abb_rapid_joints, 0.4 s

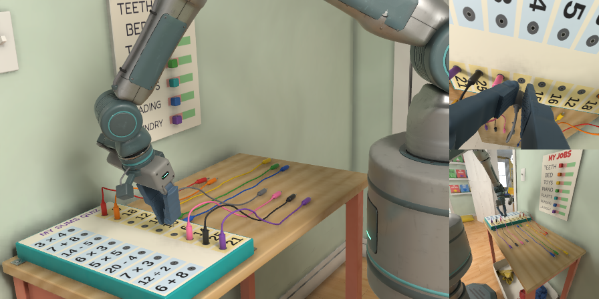R joints -12 52 94 -25 50 150, 564 34 79, -16 -36 -92, 87 -48 4, 10. Torso joints 179. Base. Camera 187 1064 535, 23 -93 -29, -97 -22 -5
MoveAbsJ [-12.1,52.4,94.5,-24.6,49.8,150.3], vmax, fine, tool0;
g_MoveTo 10.2;
Set_torso [179.1];
Set_base [0.0,0.0,0.0];

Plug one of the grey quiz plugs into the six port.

MoveAbsJ [-12.0,53.5,93.8,-24.4,49.9,150.0], vmax, fine, tool0;
g_MoveTo 0.0;
Set_base [0.2,-0.1,0.0];
